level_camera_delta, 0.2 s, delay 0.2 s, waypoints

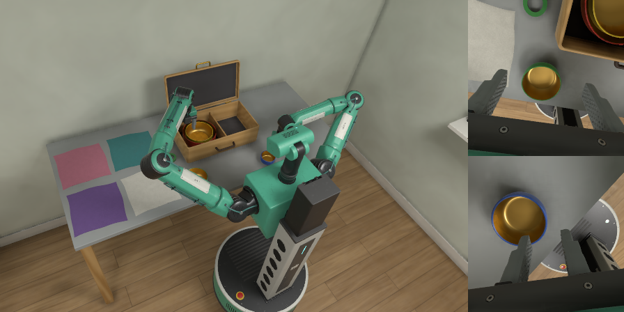R 388 1388 1286, -1 100 1, 97 1 -25, 35. L -114 1212 1221, 0 100 0, 87 0 50, 90. Base. Camera 2293, 8 75 66, 99 -11 0

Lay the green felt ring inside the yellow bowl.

R500500500 L450568524500500500494
